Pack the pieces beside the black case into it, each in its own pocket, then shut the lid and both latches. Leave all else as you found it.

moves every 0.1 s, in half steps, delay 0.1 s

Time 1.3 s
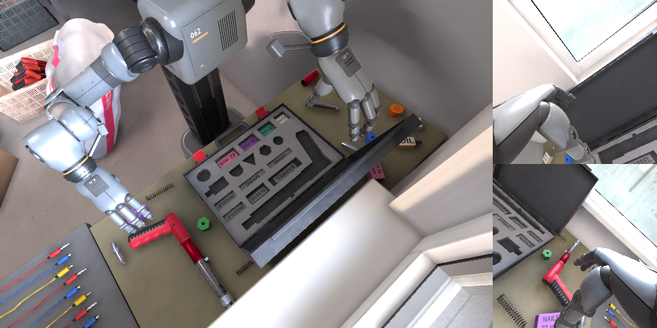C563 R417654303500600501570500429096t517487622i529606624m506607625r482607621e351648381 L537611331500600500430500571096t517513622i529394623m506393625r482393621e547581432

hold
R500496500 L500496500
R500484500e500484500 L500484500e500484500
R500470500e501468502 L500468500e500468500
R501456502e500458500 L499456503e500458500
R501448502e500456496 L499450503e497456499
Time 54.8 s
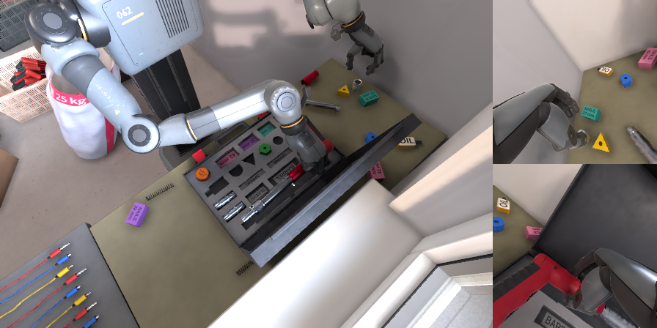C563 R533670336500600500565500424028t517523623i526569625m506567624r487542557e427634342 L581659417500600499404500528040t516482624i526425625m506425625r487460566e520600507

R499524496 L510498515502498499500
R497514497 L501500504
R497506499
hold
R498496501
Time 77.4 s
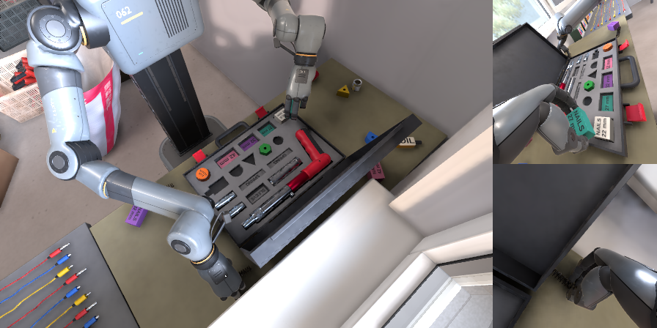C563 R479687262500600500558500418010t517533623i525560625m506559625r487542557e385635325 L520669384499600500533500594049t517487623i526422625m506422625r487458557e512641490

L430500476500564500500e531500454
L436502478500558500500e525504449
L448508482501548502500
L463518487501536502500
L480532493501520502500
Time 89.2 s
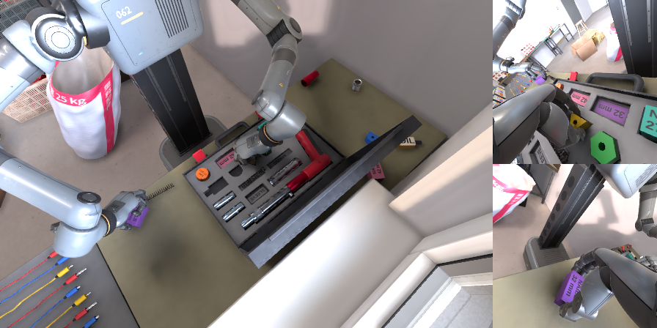C563 R404684306501600501528499596063t516506623i527585624m506585625r487541567e336604330 L489683349499600502599501514021t517474623i525433624m506441625r486457556e520641436

Rt501513500i499493500m500496499r500500497
Rt501517499i499491500m500493499
Rr500500497
Rt501516499m500493499r500500497
Rr500500497
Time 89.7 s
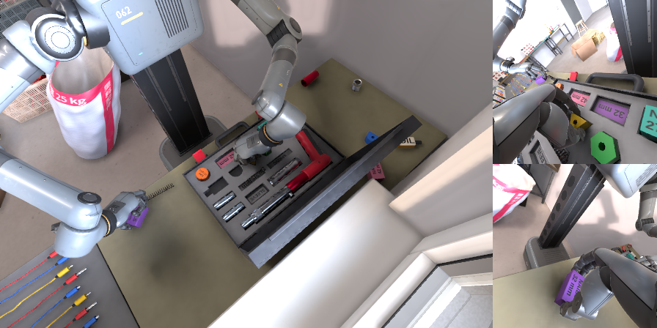C563 R404684306501600501528499596059t517508623i527584625m506584624r487541563e336604330 L489683349499600502599501514021t517474623i525433624m506441625r486457556e520641436

Rr500500497 Lt500493498i500504499m500504498
Lt500498500i500501500m500502500
R501498502r500501497 Lt500501500i500499500m500499500
R501486502 L500498500t500501500i500499500m500499500
R502470499 Lt500502500i500498500m500498500
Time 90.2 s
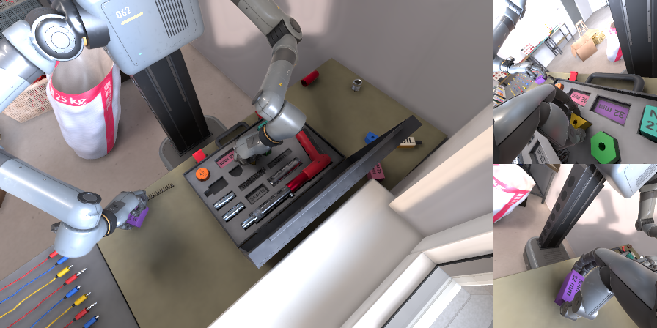C563 R404683306501600501528499596059t517508623i527584625m506584624r487541558e336603330 L489683349499600502599500514024t517475623i526431624m506439625r486457556e520641436

R506448504r500501498 L501496502t500502500i500498500m500498500
R516432513500502500500 Lt500505500i501494500m500492500r500501502
R537442529500508500500 Lt500506500i501491500m500486499r500501505
R560462543500512500500 L500496500t500504500i501494500r500501506
R581482559500516500500 L500492500t500501500i500499500m500494500r500501505
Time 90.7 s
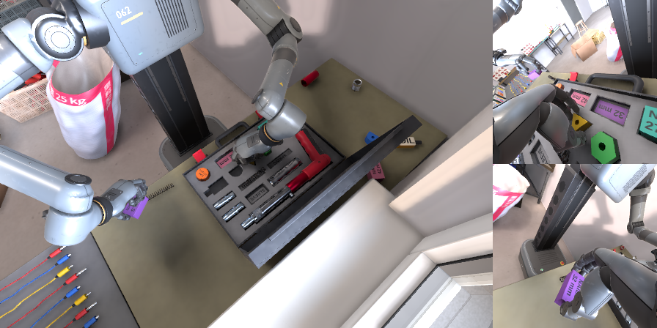C563 R412669312500600500533499595059t517508623i527584625m506584624r486542556e335597330 L489682349499600502599500514040t516481623i526422625m506426624r487458561e520641436

R595494568500520500500 L500488500i500503500m500499500r500501505
R599500573500522500500 L500480500r500501504
R602502576502522499500e537542479 L501470502t500501500i500501500m500499500
R603500578501522497500e543544479 L510460509498492501500m500499500
R602500576499520498500 L524458517498480501500r500500501
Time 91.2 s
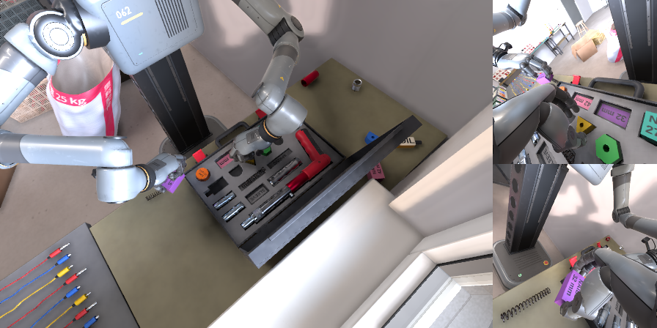C563 R439669331499600501551500586059t517508623i527584625m506584624r486542556e344608325 L490676350499600501599501516040t516482623i526425625m506424625r487460566e522640437

R604500575499520498500 L540472532500466500500
R604500575499522498500 L556490545500452500500e506510581
R602500576499522498500 L566498554500444500500e499512597
R603500578501522497500 L571500556500440500500e495508603
R602500576501522497500 L571500556500440500500e490502601
